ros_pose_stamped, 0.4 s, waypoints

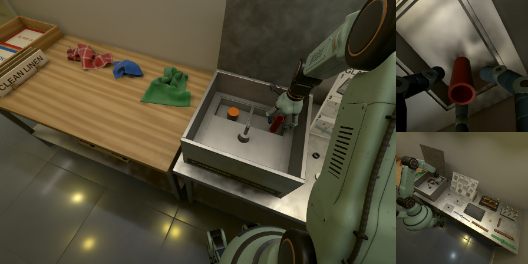R 446 -199 95, 0 0 -100, -8 -100 0, 52, tips 0 -34 147, 30 17 147, -30 17 146. Base. Head -8 58. Camera 41 200 736, 52 -7 -85, -14 -99 0
pose: {position: {x: 0.4463, y: -0.1993, z: 0.0949}, orientation: {x: -0.999, y: 0.041, z: 0.002, w: 0.002}}
gripper: {position: 0.0522}
thumb: {thumb_x: 0.0000, thumb_y: -0.0340, thumb_z: 0.1470}
index: {index_x: 0.0295, index_y: 0.0171, index_z: 0.1469}
middle: {middle_x: -0.0298, middle_y: 0.0167, middle_z: 0.1464}
base: {forward: 0.0000, left: 0.0000, turn_left: 0.000}
head: {pan: -0.140, tilt: 1.012}

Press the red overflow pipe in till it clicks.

pose: {position: {x: 0.4454, y: -0.1976, z: 0.0909}, orientation: {x: -0.999, y: 0.041, z: 0.002, w: 0.001}}
gripper: {position: 0.0327}
thumb: {thumb_x: 0.0000, thumb_y: -0.0210, thumb_z: 0.1470}
index: {index_x: 0.0185, index_y: 0.0111, index_z: 0.1470}
middle: {middle_x: -0.0199, middle_y: 0.0117, middle_z: 0.1473}
base: {forward: -0.0002, left: -0.0001, turn_left: 0.000}
